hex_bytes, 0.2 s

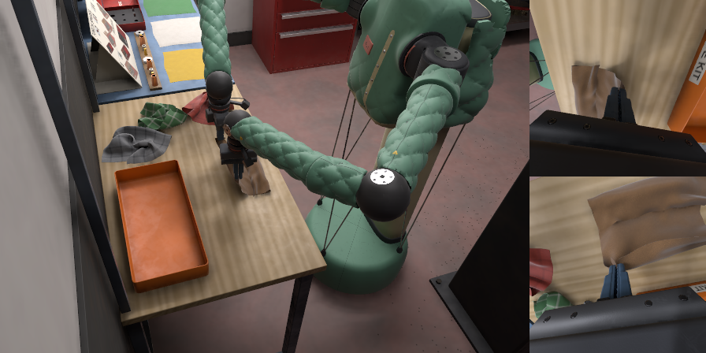R -99 1051 1205, 0 100 0, 31 0 -95, 2. L -30 1069 1039, 0 100 0, -99 1 -15, 2. Base. Camera 2011, 4 72 70, 100 -5 0

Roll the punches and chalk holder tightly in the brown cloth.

85F8007A0800800800FCE7F17B77AE80C81279BFF3800800800
